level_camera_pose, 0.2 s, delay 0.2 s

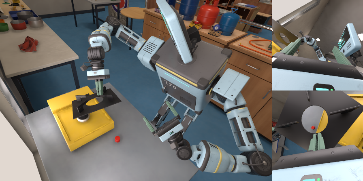R -149 563 609, 13 79 -59, -88 37 29, 4. L 130 510 451, -62 -60 49, 78 -53 34, 110. Base. Camera 792, 5 66 75, 100 -8 0
R463641402513579441412537529004 L532628363438440549578447534110 B500500500

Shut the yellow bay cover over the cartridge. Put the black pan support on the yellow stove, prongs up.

R444657404497592462401503515000 L533628363438439550578447534110
